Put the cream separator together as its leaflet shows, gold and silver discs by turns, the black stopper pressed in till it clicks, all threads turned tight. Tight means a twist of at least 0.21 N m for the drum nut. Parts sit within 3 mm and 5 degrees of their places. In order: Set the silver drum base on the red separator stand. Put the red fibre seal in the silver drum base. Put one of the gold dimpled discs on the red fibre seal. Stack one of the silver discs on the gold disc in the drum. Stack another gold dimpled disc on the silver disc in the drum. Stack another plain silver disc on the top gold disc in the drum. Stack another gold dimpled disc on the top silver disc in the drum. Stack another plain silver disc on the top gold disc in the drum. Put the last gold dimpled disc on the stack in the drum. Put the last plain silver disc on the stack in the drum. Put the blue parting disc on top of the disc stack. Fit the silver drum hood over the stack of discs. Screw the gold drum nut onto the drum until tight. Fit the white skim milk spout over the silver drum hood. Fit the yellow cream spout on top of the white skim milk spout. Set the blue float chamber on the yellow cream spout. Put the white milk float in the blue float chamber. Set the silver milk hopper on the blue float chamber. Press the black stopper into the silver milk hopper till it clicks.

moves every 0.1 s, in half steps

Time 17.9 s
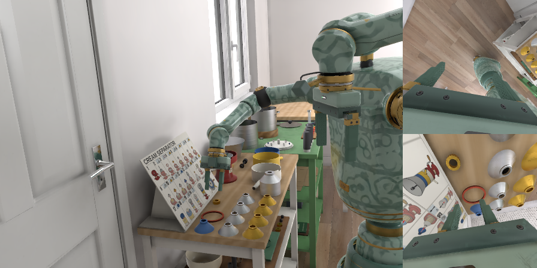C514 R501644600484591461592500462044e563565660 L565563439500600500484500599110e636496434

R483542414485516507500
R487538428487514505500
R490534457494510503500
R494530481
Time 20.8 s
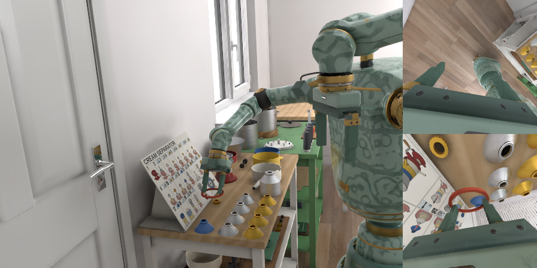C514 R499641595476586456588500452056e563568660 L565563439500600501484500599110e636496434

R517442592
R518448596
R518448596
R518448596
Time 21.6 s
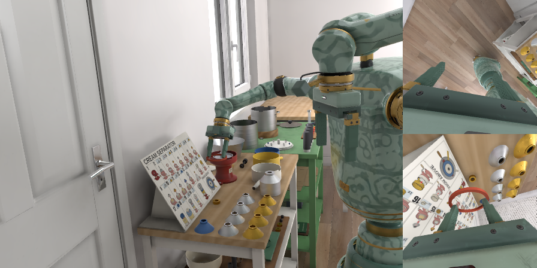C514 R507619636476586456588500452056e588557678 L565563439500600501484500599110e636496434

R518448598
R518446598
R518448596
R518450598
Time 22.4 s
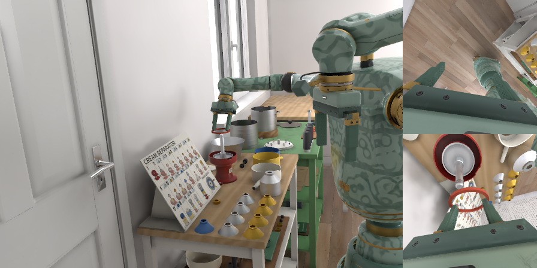C514 R516602678476586456588500452056e598554681 L565563439500600500484500599110e636496434

R511538568
R506566541
R504582519500500500500
R502586504
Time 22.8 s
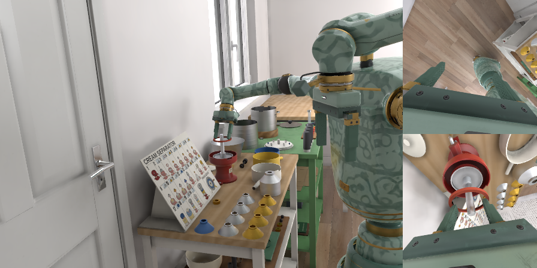C514 R517617685476586455588500453057e595556680 L565563439500600501484500599110e636496434

R502582502
R502564502
R502542500
R502520500
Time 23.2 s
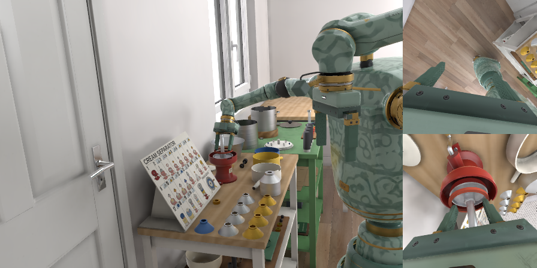C514 R517629685476586456588500453057e592559679 L565563439500600500484500599110e636496434

R500506500
hold
hold
R499504494
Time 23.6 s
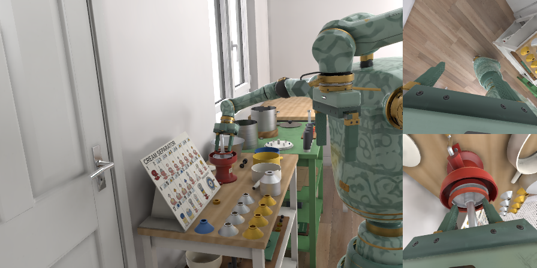C514 R517630685476586456588500452056e592560679 L565563439500600500484500599110e636496434

R497512490
R497518490
R497520492
R498520496
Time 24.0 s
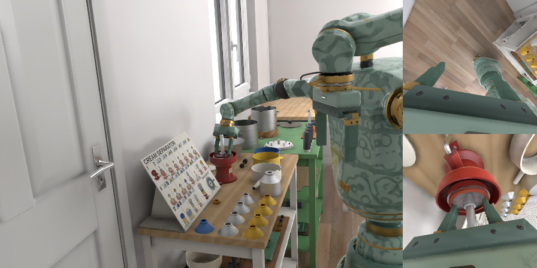C514 R516634683476587456588500453056e590561678 L565563439500600500484500599110e636496434

R500516498
R500508500
R500502500
hold
hold
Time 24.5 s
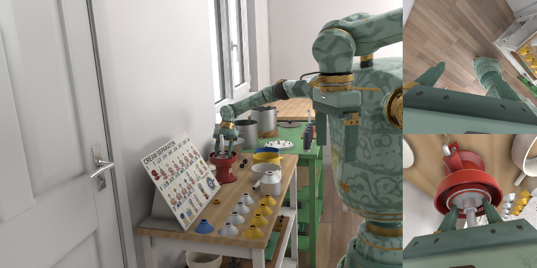C514 R516636683476587456588500453056e590562678 L565563439500600500484500599110e636496434

R502498500500500500490
hold
hold
hold
R500496502
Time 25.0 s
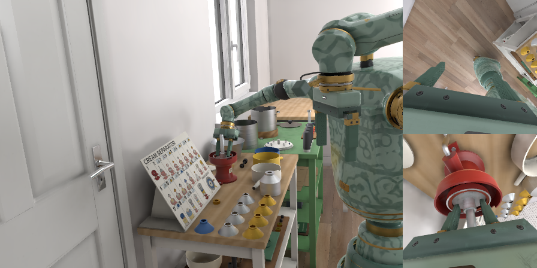C514 R516636683476587456588500453046e590561678 L565563439500600500484500599110e636496434

R502486504
R505470509
R514444524
R520422538
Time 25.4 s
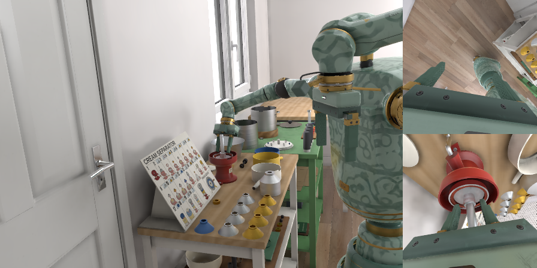C514 R517629686476587456588500453046e592559679 L565563439500600500484500599110e636496434

R525410547
R529412549
R530424537
R531442515502496498500
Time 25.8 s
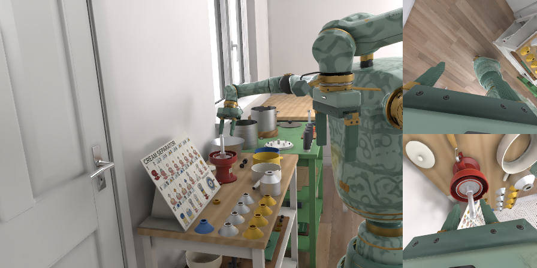C514 R523611695476586456588501452046e597555681 L565563439500600500484500599110e636496434

R531476475508492497500
R532506441513488495496
R537528417513484493500
R536538407513484493500
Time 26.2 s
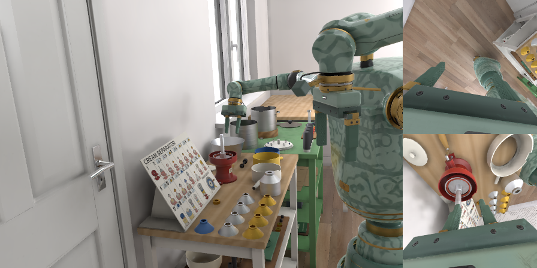C514 R530611685482591462592501460042e608553683 L565563439500600500484500599110e636496434

R536542403515484493500e534502505
R536542403515484493500e524500500
R534540403513484495500e512500501
R536542403513484493500
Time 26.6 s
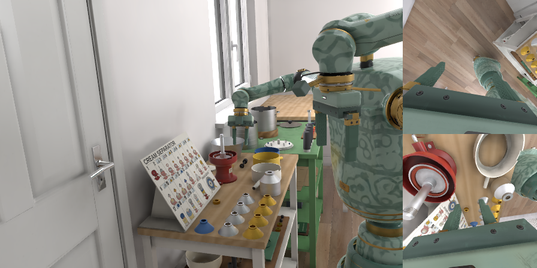C514 R537620664490595470596501471042e613553683 L565563439501600500484500599110e636496434

R534540403513484495500
R534542403515484495500
R534540403514484497500
R534540405514484497500
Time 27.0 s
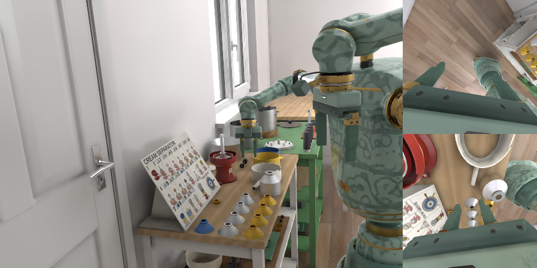C514 R544629644496598480598501482042e609553683 L565563439500600500484500599110e636496434

R534542407514484497500
R532544409514484497500
R531548411514486497500
R529550413514486499500
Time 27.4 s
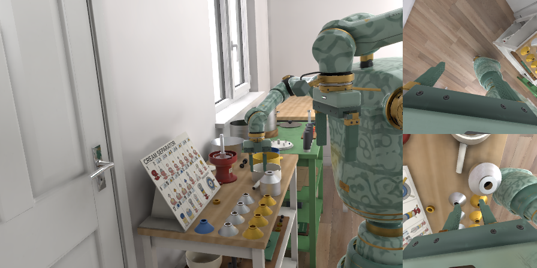C514 R550637626499599490600500492042e595559680 L565563439500600500484500599110e636496434

R526552420514486499500e412542461
R523550432512486499500
R514544459508492501500
R508536483
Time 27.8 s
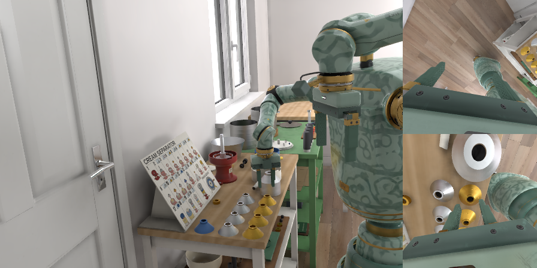C514 R555650610500600500600500502042e579568672 L565563439501600500484500599110e636496434

R502518498
R502504500
hold
hold
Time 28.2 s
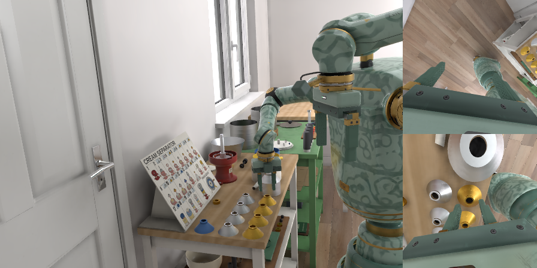C514 R555652610500600500600500502042e579569672 L565563439500600500484500599110e636496434

R500514500
R500526500
R498532500
R498530500
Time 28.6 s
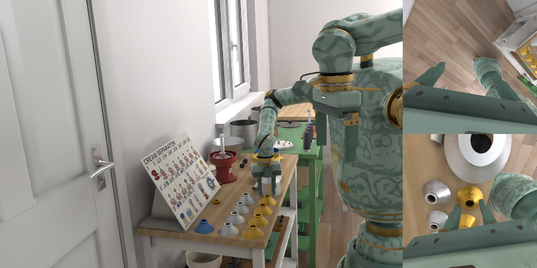C514 R555658610500600500600500502042e578571671 L565563439500600500484500599110e636496434

R500518500
hold
hold
R500500500500500500460
R500500500500500500460
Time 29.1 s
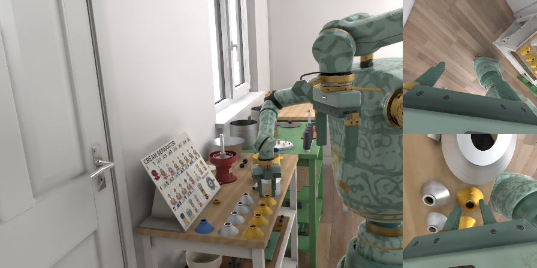C514 R555659610500600500600500502039e577572670 L565563439500600500484500599110e636496434

R502500500500500500461
hold
R502498502
R502486502
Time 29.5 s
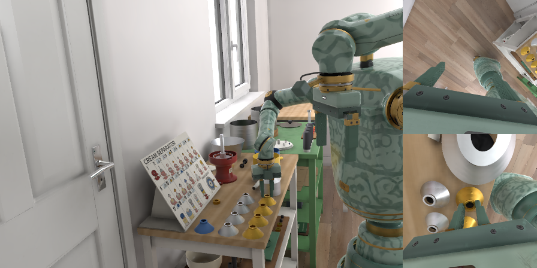C514 R555659610500600500600500502025e577572670 L565563439501600500484500599110e636496434

R500466502
R498436504
R495412510
R492404517
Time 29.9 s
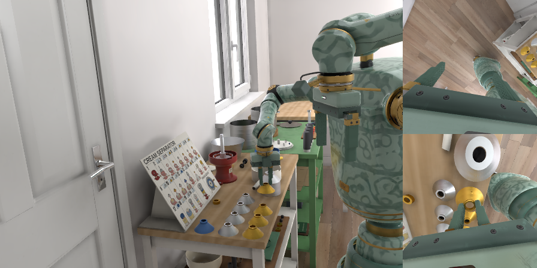C514 R554644611499600500600501502025e581566673 L565563439500600500484500599110e636496434

R487408527
R480426542
R470444555
R462452573
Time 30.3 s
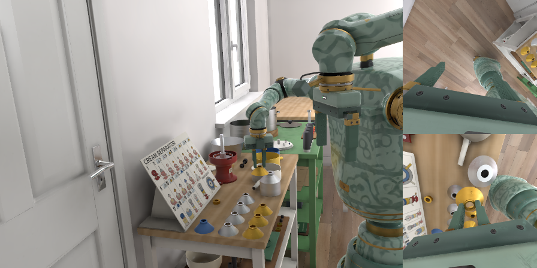C514 R549629621500600500600500502025e589559678 L565563439500600501484500599110e636496434

R457450584
R455448590
R452448592
R453450590
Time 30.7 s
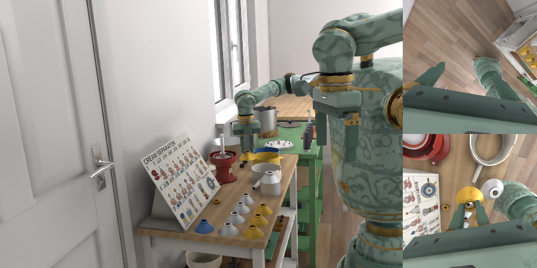C514 R541619638500600499600500502025e598555681 L565563439500600501484500599110e636496434

R453450590
R453450590
R452450592
R452452592
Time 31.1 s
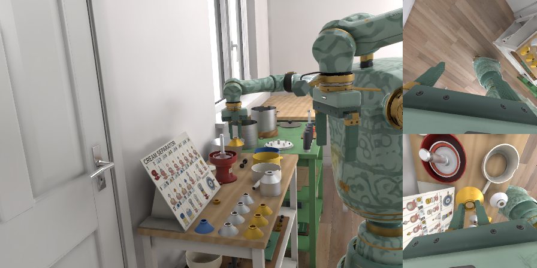C514 R531609657500600499600500502025e599554681 L565563439500600501484500599110e636496434

R452454592
R450462591
R450472591
R458492578
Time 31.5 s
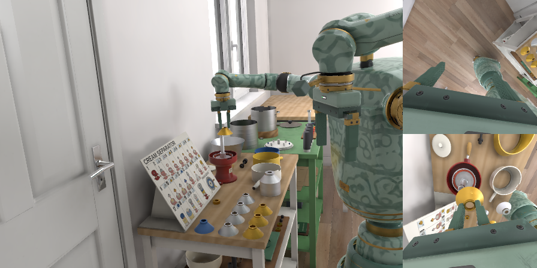C514 R520600679500600498600500502025e592554679 L565563439500600500484500599110e636496434

R470512557e473496491
R485528533
R493530511
R498522502
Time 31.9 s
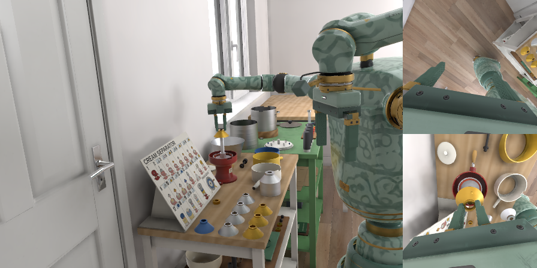C514 R517605685500600499600500502025e588554678 L565563439500600500484500599110e636496434

hold
hold
hold
R504508498
R504518496
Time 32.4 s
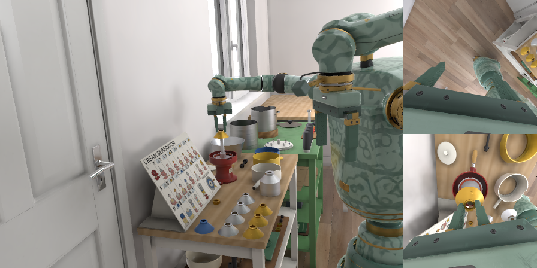C514 R517606685500600500600500502025e588554678 L565563439500600500484500599110e636496434

R502528496
R502532500
R502538500
R502544500
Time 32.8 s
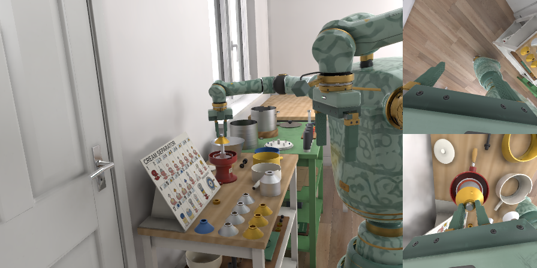C514 R517613684500600500600500502025e589556678 L565563439500600500484500599110e636496434

R500546500
R500546500
R500546500
R502544498
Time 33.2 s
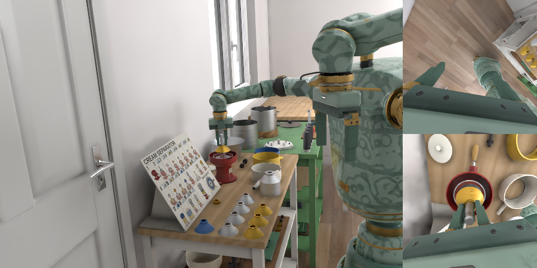C514 R517624684500600500600500502025e588558677 L565563439500600500484500599110e636496434

R502538500
R500530500
R500518500
hold
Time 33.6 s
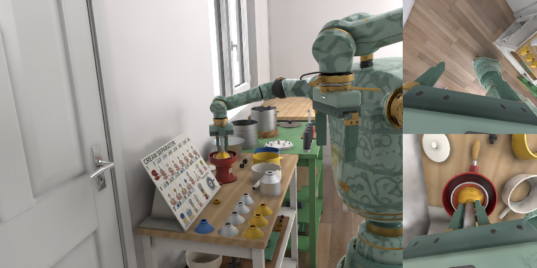C514 R517630684500600500600500502025e587559677 L565563439500600500484500599110e636496434

R502500500
hold
R502500500500498500517
hold
